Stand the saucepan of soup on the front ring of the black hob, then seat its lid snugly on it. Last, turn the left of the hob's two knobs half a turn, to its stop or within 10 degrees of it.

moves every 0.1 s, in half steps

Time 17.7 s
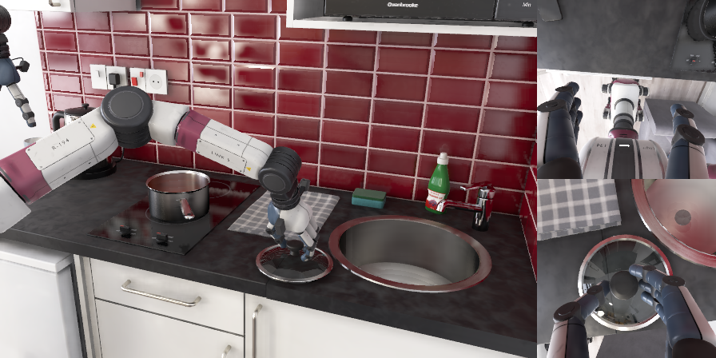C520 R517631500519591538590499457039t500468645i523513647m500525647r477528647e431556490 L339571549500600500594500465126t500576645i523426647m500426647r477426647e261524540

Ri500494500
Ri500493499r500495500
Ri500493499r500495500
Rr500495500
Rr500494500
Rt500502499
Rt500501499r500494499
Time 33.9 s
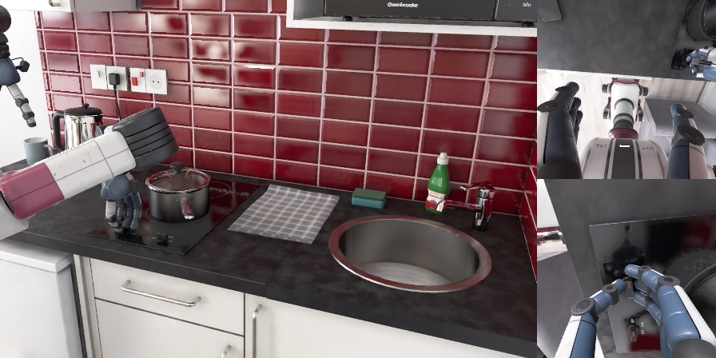C520 R407639538500600500536500593012t500491645i523507647m500520647r477516647e443561470 L339571549500600500594500465126t500576645i523426647m500426647r477426647e261524540

Rt500508496i500497498m500495498r500494498
Rt500517490i500493496m500489496r500488495
Rt500524485i500489495m500485495r500485494
hold
hold
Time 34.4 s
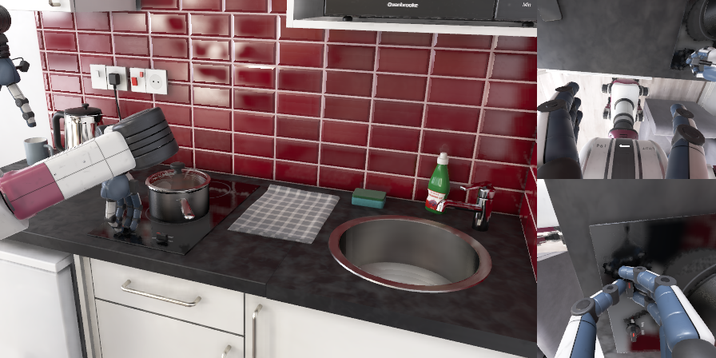C520 R407639538500600500536500593011t500491645i523498642m500520647r477515646e443561470 L339571549500600500594500465126t500576645i523426647m500426647r477426647e261524540

R500500502500514500500
R500500504500530500500
R501500506500552500500
R503500508500570500500e495490505
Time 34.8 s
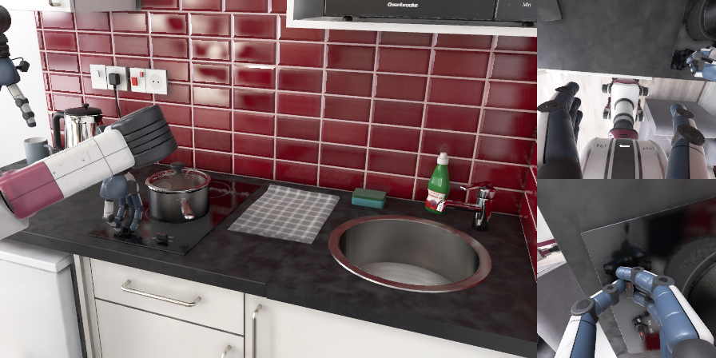C520 R407639539500600500555500584011t500491645i523496641m500520647r477515646e443560471 L339571549500600500594500465126t500576645i523426647m500426647r477426647e261524540

R503500508500584500500e495490505
R505500509500592500500e495490505
R507500507500594500500e491488505
R507500507500594498500e491484505
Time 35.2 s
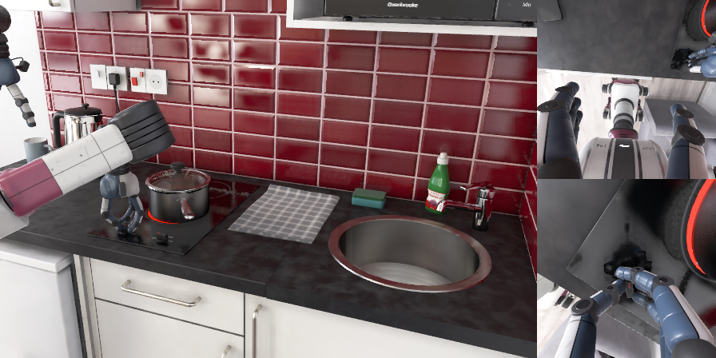C520 R407639540499600500591501542011t500491645i523496641m500520647r477515646e442558472 L339571549500600500594500465126t500576645i523426647m500426647r477426647e261524540

R509500507500596498500e492486503
R511500505500596500500e494486499
R511500505502596500500e492486501
R510500503500594498500e490484503
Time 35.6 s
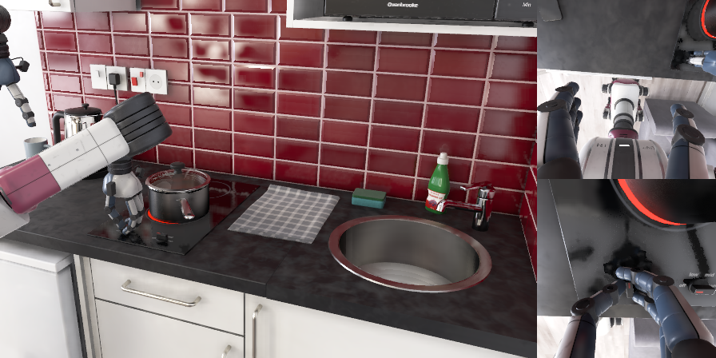C520 R408639541500600500594500466011t500491645i523496641m500520647r477515647e440555472 L339571549500600500594500465126t500576645i523426647m500426647r477426647e261524540

R512500501500594500500e492482497
R510502501500592500500e486474500
R506502499500576500500e440418517
R506502497500560498500e397382533
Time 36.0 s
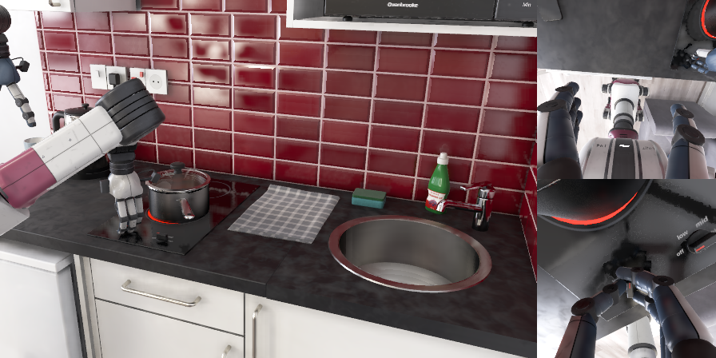C520 R410639541499600500556501417011t500492644i523496641m500520647r477515647e434546473 L339571549500600500594500465126t500576645i523426647m500426647r477426647e261524540

R506502497500554498500e382390539
R507502495500556498500e382414541
R507502493500572498500e365428551
R507500493500584498500e358446558
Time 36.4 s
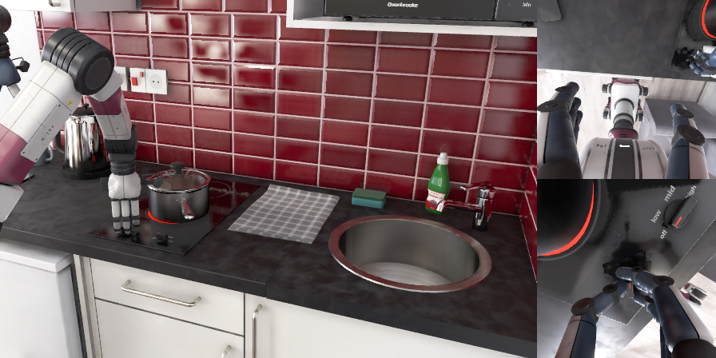C520 R410639540499600500514500401011t500492644i523496641m500520647r477515647e409526482 L339571549500600500594500465126t500576645i523426647m500426647r477426647e261524540

R507500493498582498500e370468554
R507500493500568498500e393486545
R505500493500548498500e425496531
R505500495500530498500
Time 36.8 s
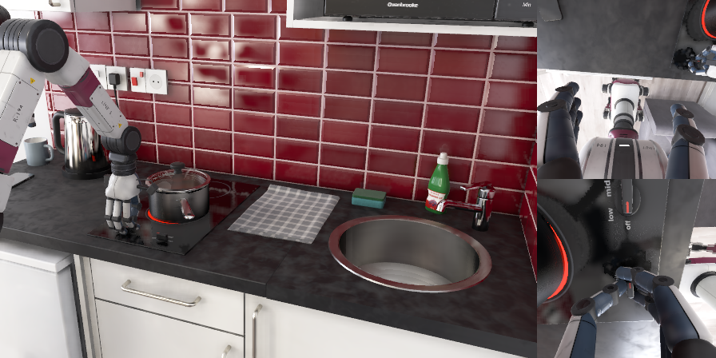C520 R411639539499600501465500406011t500492644i523496641m500521647r477516647e387522491 L339571549500600500594500465126t500576645i523426647m500426647r477426647e261524540

hold
Rt500521487i500501500m500485494r500485494
Rt500509494i500509503m500490496r500491496
Rt500492500i500519505m500497499r500501499
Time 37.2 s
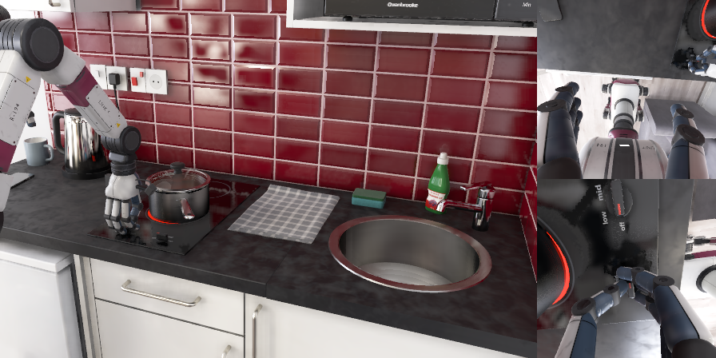C520 R411639539499600501459501409010t500493643i523496641m500521647r477517647e385522492 L339571549500600500594500465126t500576645i523426647m500426647r477426647e261524540

Rt500483502i500521505m500502500r500506500
Rt500481502i500519504m500503500r500507500
Rt500486502i500512502
Rt500493501r500502500
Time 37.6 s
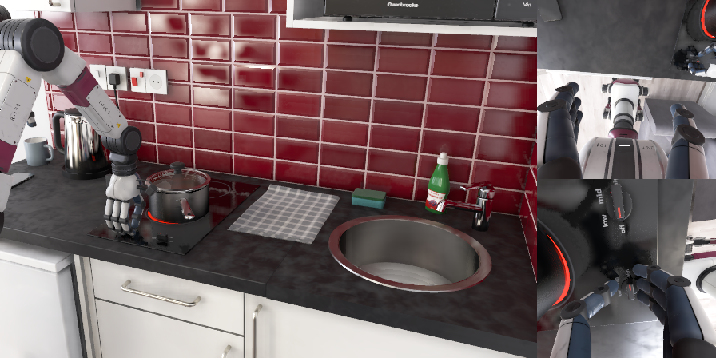C520 R412639539500600500459500409028t500477645i523520647m500523647r477523647e385522492 L339571549500600500594500465126t500576645i523426647m500426647r477426647e261524540

R498500500t500498500i500503500
hold
hold
R500490498t500499500i500502500m500501500r500501500e484496500
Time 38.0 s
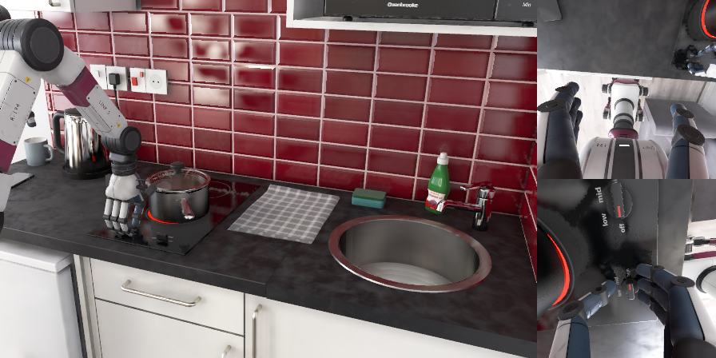C520 R412639539500600500460500409031t500475645i523523647m500523647r477523647e385522492 L339571549500600500594500465126t500576645i523426647m500426647r477426647e261524540

R500474496t500490500i500510500m500509500r500509500e473490495
R497450494t500482500i500518500m500518500r500518500e460480485
R497432490t500482500i500518500m500518500r500518500e441476479
R495428476498502500500e397488494
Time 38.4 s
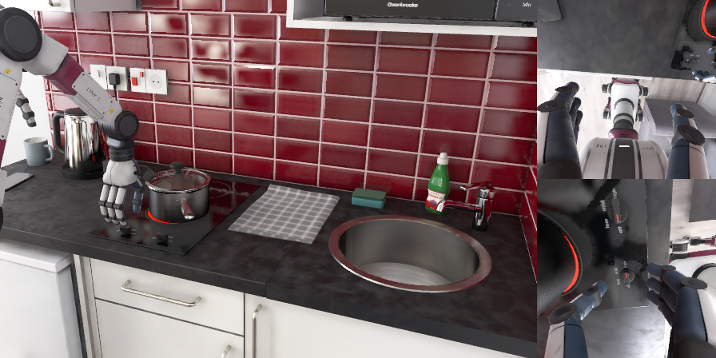C520 R411627537500600501459500409062t500460645i523539647m500540647r477540647e376518489 L339571549500600500594500465126t500576645i523426647m500426647r477426647e261523540

R495444476498500500500e389504512
R495470491e433508512
R500492498500500500500e479504507
hold
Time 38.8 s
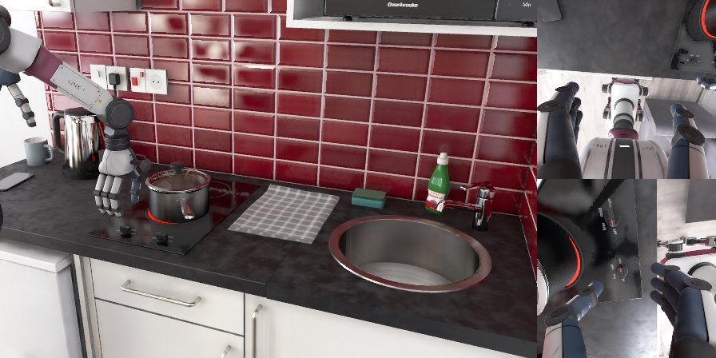C520 R411621534500600500459500409069t500456645i523543647m500543647r477543647e361519490 L339571549500600500594500465126t500576645i523426647m500426647r477426647e261523540

hold
hold
R498498496496500500500
R497492492494500503500
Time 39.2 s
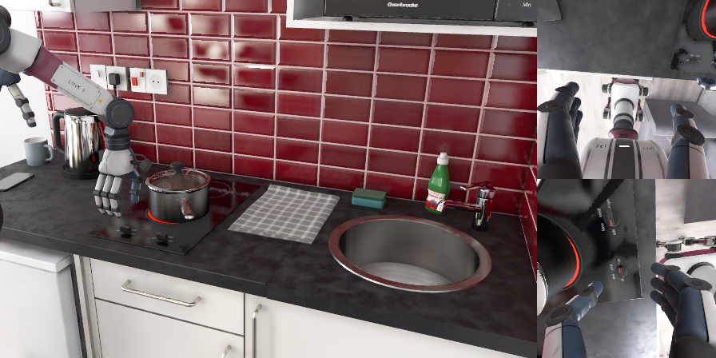C520 R410621534500600498459498409070t500456645i523543647m500543647r477543647e361519491 L339571549500600500594500465126t500576645i523426647m500426647r477426647e261523540

R495486489489500505500
R494478483483500506500e506500497
R491472475477500509500
R490466469473500511500
